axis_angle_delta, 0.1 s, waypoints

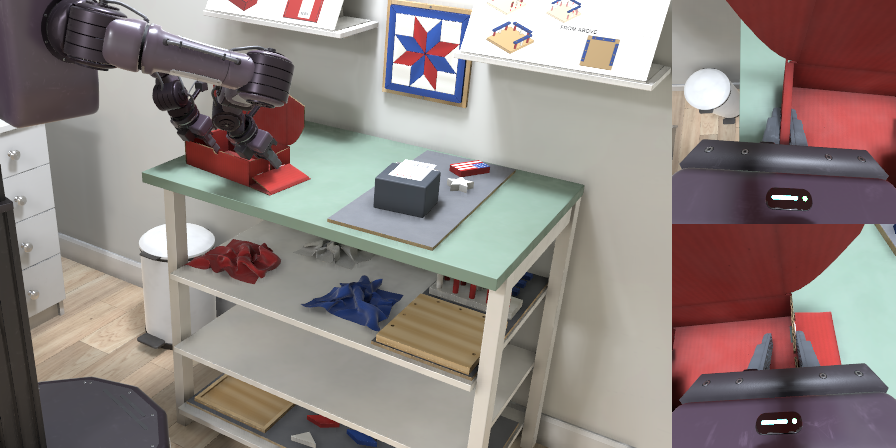R 574 -89 41, 67 9 -74, 12 -99 -1, 32. L 547 115 25, 62 7 -78, 12 -99 1, 9. Base. Camera -592 -1503 730, 64 64 -42, 72 -69 4

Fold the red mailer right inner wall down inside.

right position: 0.2 -1.0 -0.4; rotation: -0.81 0.08 -0.58 1.6; gripper: 3.5
left position: 0.1 0.7 -0.3; rotation: 0.35 -0.93 0.12 1.4; gripper: 0.8
base: 0.0 0.0 0.1
